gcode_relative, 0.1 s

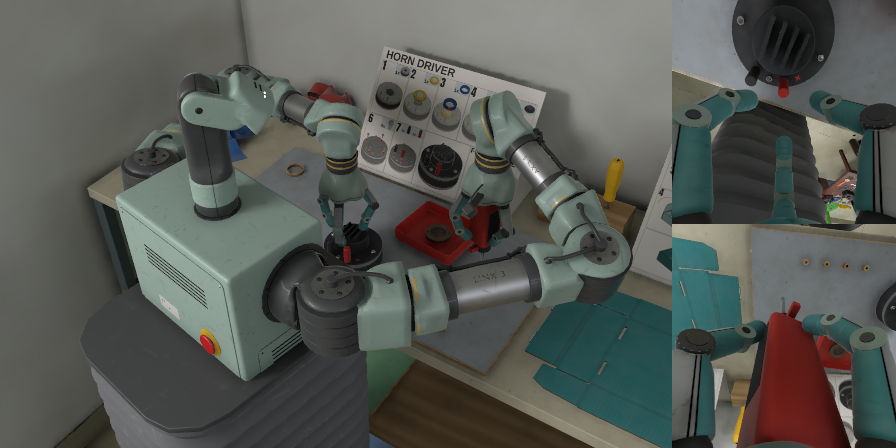R 449 -176 1053, 0 2 -100, 26 96 2, 39, tips 0 -26 144, 27 12 146, -24 13 145. L 373 103 950, -2 -2 -100, 89 -46 -1, 55, tips 0 35 146, 31 -18 147, -31 -18 147. Base. Camera -456 -784 1986, 51 57 -64, 71 -70 -5

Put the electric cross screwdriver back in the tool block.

T1 G91 G1 X0.0 Y0.0 Z0.0 A0.0 B0.0 C0.0 S24.1
T2 G91 G1 X0.2 Y0.4 Z-0.1 A0.0 B0.0 C0.0 S55.3
M100 (base) -0.6 -1.7 0.7
